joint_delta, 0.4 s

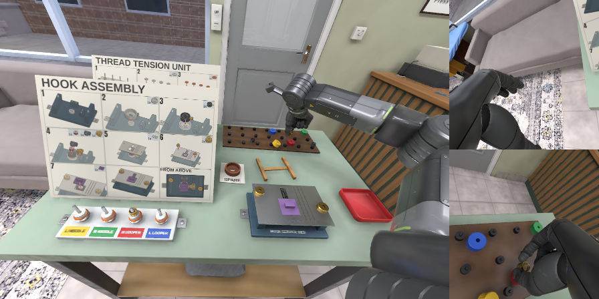R joints 131 72 -120 91 -118 90 -91, 504 -561 58, 0 0 -100, 29 -96 0, 2, tips 15 35 124, 16 60 125, 6 44 70, -9 40 62, -21 39 56. L joints 132 68 -67 100 92 -109 32, 419 368 313, 0 0 -100, -100 0 0, 96, tips 15 12 123, 21 -106 124, 4 -106 125, -13 -107 122, -28 -104 102. Torso joints 184. Base. Head -29 32. Camera 153 -44 415, 65 -41 -64, -48 -88 8

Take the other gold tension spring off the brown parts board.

R576513523706542612558499t500501500i500499500m500500500r500500500l500500500 L499500500500500501500500 B500500500 E500500
